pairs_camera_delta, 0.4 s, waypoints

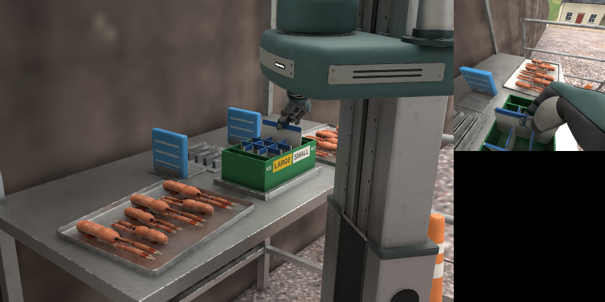R 159 -73 1403, -48 69 54, 72 -4 69, 0, tips 15 38 125, 16 52 126, 6 43 68. Base. Camera 522, 0 -95 -32

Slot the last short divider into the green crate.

position x=-2 y=+6 z=-1 rotation rx=+0.1 ry=+0.1 rz=-0.1 grip=+1 thumb thumb_x=+1 thumb_y=+5 thumb_z=-2 index index_x=+1 index_y=-6 index_z=-2 middle middle_x=+0 middle_y=+0 middle_z=+1 | base forward=+0 left=+0 turn_left=+0.0
